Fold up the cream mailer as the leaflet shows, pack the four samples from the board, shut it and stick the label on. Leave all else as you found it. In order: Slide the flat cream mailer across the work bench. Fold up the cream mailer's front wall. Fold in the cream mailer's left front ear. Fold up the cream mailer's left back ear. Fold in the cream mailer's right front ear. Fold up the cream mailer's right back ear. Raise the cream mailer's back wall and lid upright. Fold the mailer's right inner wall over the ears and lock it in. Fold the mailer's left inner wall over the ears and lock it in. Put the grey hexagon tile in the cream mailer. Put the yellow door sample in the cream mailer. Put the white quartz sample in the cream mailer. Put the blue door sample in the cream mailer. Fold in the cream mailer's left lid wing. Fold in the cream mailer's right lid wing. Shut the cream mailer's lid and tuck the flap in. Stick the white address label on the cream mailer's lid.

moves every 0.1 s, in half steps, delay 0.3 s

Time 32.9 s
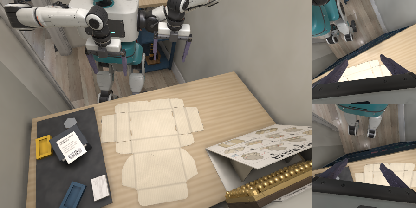C556 R459645390500600500600500496128e386588403 L529636407500600500600500496128e575585464

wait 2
L503500499499498502500
L507502497498496503500
L509502496498494503500e506510509
L512502496497492505500e506512513
L516504493496492507500e510522514
L517508492495490508500e513530513
L518510490495488511500e515534514
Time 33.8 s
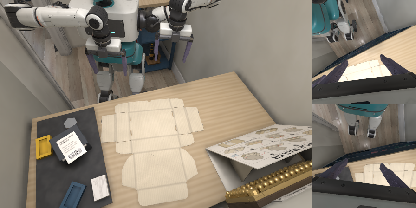C556 R459645390500600500600500496128e386588403 L530636407498600499600502498128e577587465

L519512488495488511500e517540511
L518514486495488511500e516544508
L513518482496488514500e515548502
L510520480496490514500e515554498
L505522477496492514500
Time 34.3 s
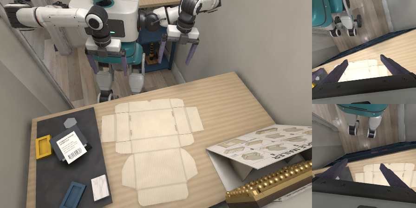C556 R459645390500600500600500496128e386588403 L535638404489599494599512508128e581596469

L500524474496494514500e510550487
L492524471497496512500e509554475
L483524466497498512500e508554465
L477524465498502511500
L472520461497504508500e497542451
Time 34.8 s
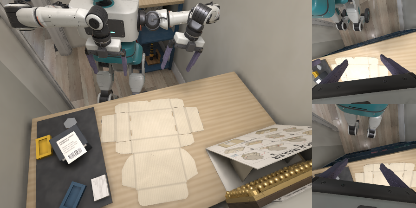C556 R459645390500600500600500496128e386588403 L537644398475596488595526516128e584610467

Re500500500 L466518460498506503500e494532445
L460514458497506501500e492522441
L455510455497508498500e489512434
L456508456496510495500e485502437
Re500502500 L461502461495510492500e482492442
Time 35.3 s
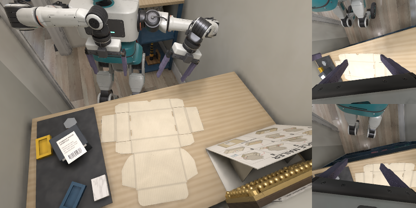C556 R459645390500600500600500496128e386588403 L530650389467593488593535514128e584623455

Re500504500 L461498464495510490500e480484445
Re500502500 L465496466494508487500e480478450
L471494468493506484500e477472453
L474492470492506483500e477470457
L479490473492506483500e479466466
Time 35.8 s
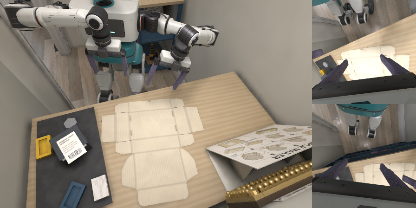C556 R459645390500600500600500496128e386588403 L519652377471595487595529504128e580623438

L484488476493504484500e480466471
L488486478492502486500e482468477
L492488479492502486500e483468482
L494488482494502487500e485470486
L497490486495502490500e487474490
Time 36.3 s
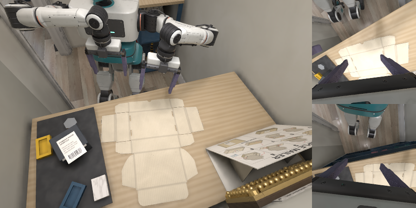C556 R459645390500600500600500496128e386588403 L512649369486597482599514497128e573614426

L499492490494500491500e490480494
L500494493495500492500e493486496
L500496496
hold
hold
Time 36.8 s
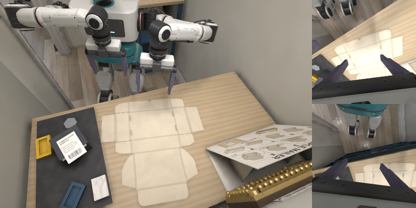C556 R459645390500600500600500496128e386588403 L510646365497597477600502496128e569606423

hold
B500500494
B499500483
B499500470
L496500500 B498500459
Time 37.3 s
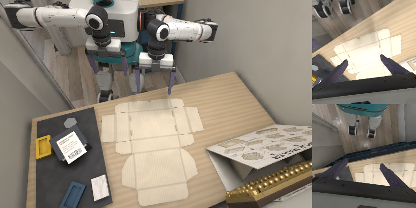C556 R459645390500600500600500495128e386588403 L510646364499597476600500495128e569605422

R498500499 B498500449
L498500499 B498500440
B497500433
B497500428
R499500502 B497500426
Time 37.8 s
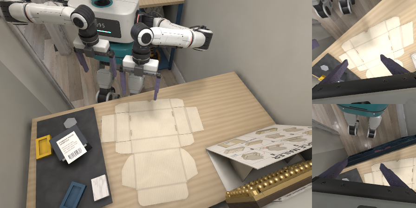C556 R445645390500600500598500481128e376588412 L492646357495597476598500481128e560605408

B497501427
B497501430
B497500434
B498500440
B498500449
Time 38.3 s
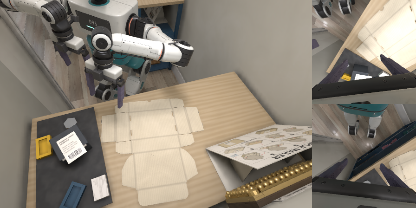C556 R420645396500600500589500454128e360588436 L456646351489597479589500454128e536605381

B498500460
B499500471
B500500484
R502500497 L503500499 B497500495
B486500500
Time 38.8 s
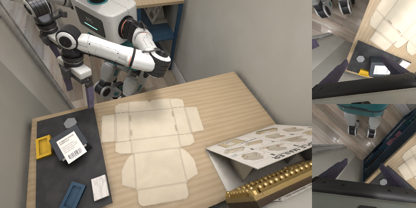C556 R403645405500600500578500437128e352588457 L430646354485597481578500437128e512605366

B471500501
B458500500
R502498504 B452500500
B453500500
B461500500
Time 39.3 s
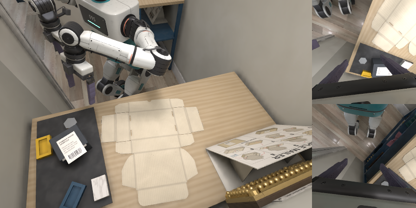C556 R408645411500600500577500436128e356588464 L433646360485597482577500436128e513605369

B475500500
hold
B501500506
B503500515
B501500525
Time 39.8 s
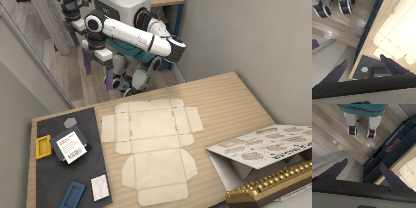C556 R421644428500600500577500436128e370588482 L447645377484597481577500436128e528605387

L504500500 B500500535
L503500499 B499500543
B499500551
R503500499 B500500558
B500500564
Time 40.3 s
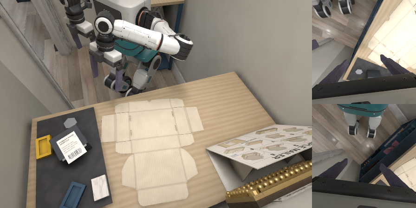C556 R428645423500600500582500443128e372588474 L458646374486597480582500443128e536605391

B500500568
L502500501 B500500573
B500500576
B500500578
B500500578
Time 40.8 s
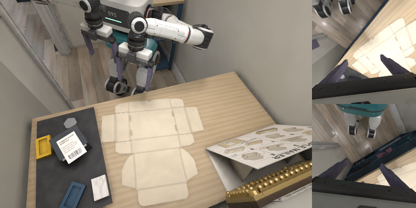C556 R449645416500600500594500465128e382588453 L490646376491597477594500465128e561605410

B500500578
B500500576
B500500574
B500500570
B500500564
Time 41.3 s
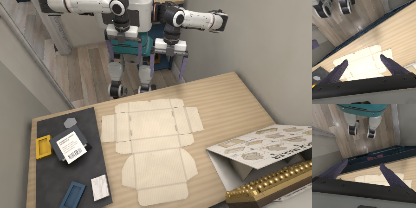C556 R478645415500600500600500494128e402588431 L529646389498597476600500494128e586606443

B500500558
B500500551
B500500544
B500500535
R498500499 L498500499 B500500526
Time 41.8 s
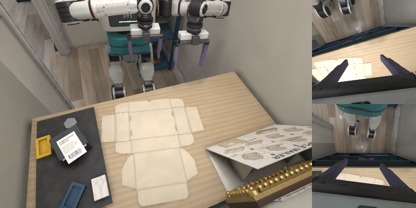C556 R501645420500600500598500520128e425588416 L556646408504597476598500520128e599606476

B500500517
R498500499 L499500497 B500500508
L499500497 B507500501
B522500499
B536500500
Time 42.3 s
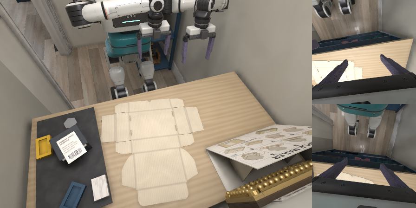C556 R510645424500600500595500530128e436588412 L566646418507597477595500530128e601605492

B542500501
B537500500
B524500500
hold
hold
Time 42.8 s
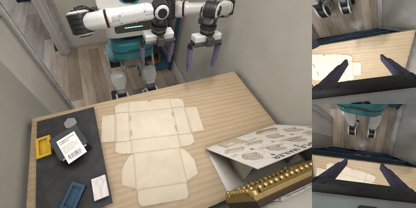C556 R514645409500600500595500530128e440588399 L571646403507597477595500530128e605605479

hold
hold
hold
hold
R480508476503520495482 L479510466496502500500
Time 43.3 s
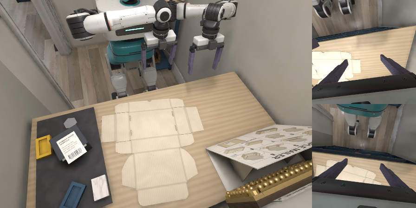C556 R515645406500600500595500530128e442588393 L572646399507597477595500530128e607605474

R460516451504538490500 L457522429494504499500
R450522440506544490500 L447528415492506497500
R452520444506544490500 L449526419492506497500
R454518445508544491500 L451526420491506499500
R453520443508544491500 L448526418489504498500
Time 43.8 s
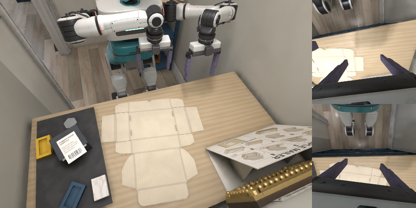C556 R509647399505600501599495512128e434589390 L566649389507596474596500528128e605605467

R453520443510544492500 L449526419489504498500
R454518445510544492500 L449524419489506498500
R454520445512544491500e435518502 L449526419489506498500e454504445
R453520443512542491500 L450526417489506498500
R453518443511542493500 L452524418489506498500
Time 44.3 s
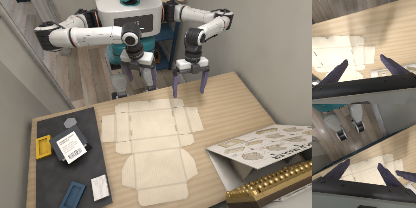C556 R496652383516599506594487468110e413596386 L552656367508594466597501523128e595606449

R455518444513544494500 L451524420489504498500
R454518445516542493500 L449524419489504498500
R452520444516542493500 L450526417490506496500
R453520443516542493500 L450526417488506497500
R455518444516542493500 L450526417488504497500
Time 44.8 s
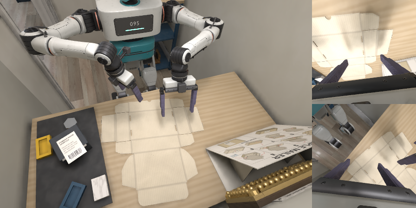C556 R483658368527596509571487431110e397602387 L538663344508590458598500518128e580609433

R454520445518542494500 L452528418491504499500
R457518447518538494500 L456534423494504499500
R473510467511522497500 L471554437
L487570457498500499500
L498556477
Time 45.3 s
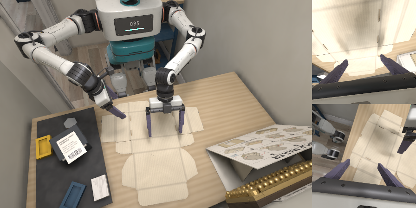C556 R470663352537592512537497407110e387609390 L524671322507587451599500514128e558615421

R502500501 L501532491500500500500
L502518497
R500502500500500500500 L502518501
L504518509501498498500
L503518521501496498500
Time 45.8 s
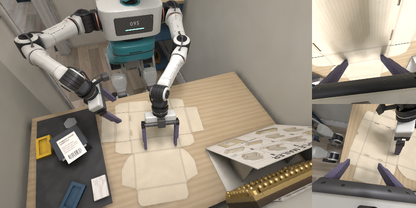C556 R468664350538591513532500405110e386610390 L520683314507587451599499513128e542623418

R501500498 L506518536503494499500
L507520545506494499500
L510520549506494499500
L512520552506494499500
L516520557507492500500
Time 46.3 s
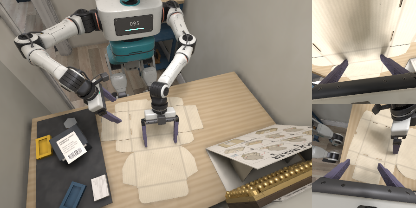C556 R468664349538591513531500405110e386611390 L521683318508585448599500516128e549622419

L520520559507490500500
L522520559507488500500
L523520557507488500500
L524520555507488500500
L525520551509488501500
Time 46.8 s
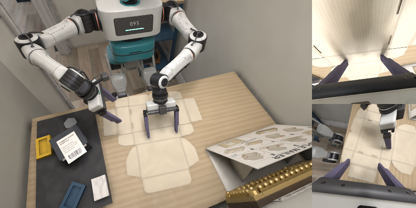C556 R468664349538591513532500405110e386611390 L523683330512585448597500523128e562620422

L525520546509488501500
L522520540507490500500
L515520528
L509520515507496500500
hold
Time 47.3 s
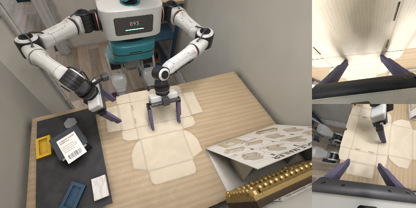C556 R468664349538591513532500405110e386611390 L528683342516585450595500531128e571618426

hold
L508518521506494499500
L510518532506490499500
L513520536507490500500
L514520535507490500500
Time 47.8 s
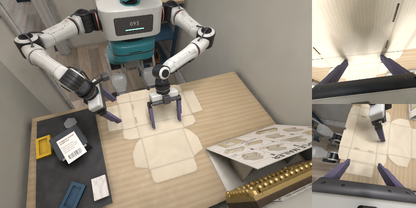C556 R468664349538591513532500405110e386611390 L529683343517585451594500533128e572618427

L512520526
L509516515
L507502511
L506484513507498500460
L508464536506500501460
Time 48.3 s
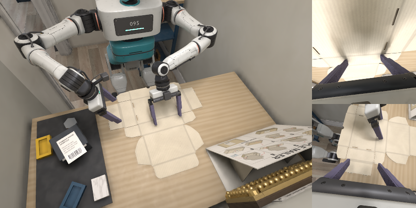C556 R468664349538591513532500405110e386611390 L531683349520585452592500539128e574617429

R506500501 L505456564510502504460
R537510502e525494490 L497466581512502503460
R571520500 L485480585512502503460
R584524501 L475490586511504505460
R586524502 L468498586513504506460
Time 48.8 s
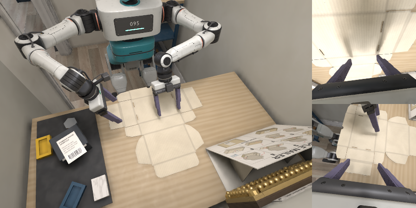C556 R470664350538591513531500405110e386611390 L532676360519589458592499539087e579613432

R586522502 L463500585514502504460
R587524500 L462502584514502504500
R586526502 L464500584511504505500
R583530502 L464502584511504505500
R571544504 L463506583513502506500
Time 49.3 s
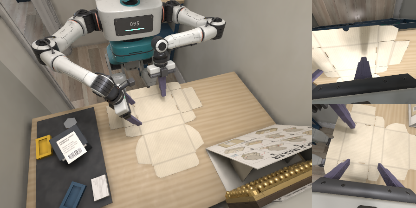C556 R493671350538592513532501405110e403611384 L524674383514593467593499536000e583610436

R554554503 L460514579513502506500
R531546503 L458534568511504505500
R509528501e504504500 L460548553511504505500
R498518499e498502499 L475534529
R497522501 L492512509
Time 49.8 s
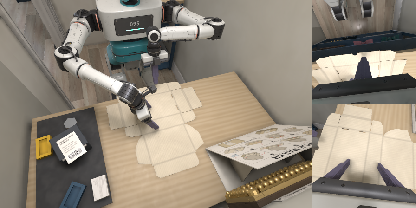C556 R512682351538592513532501405110e422617381 L513677405509597476595500533000e582610435

hold
hold
hold
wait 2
L502502497
hold
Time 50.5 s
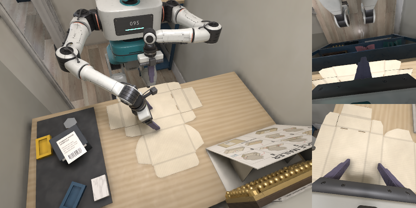C556 R513684351539591513531500405110e423618381 L509682411507598480595500531000e579613432

hold
L499500497
hold
R497524501 L501504498
R497532501 L508526498496502500500
R497542501 L514546497490504496500
R497544501 L512540489489504495500
L508524484488502497500
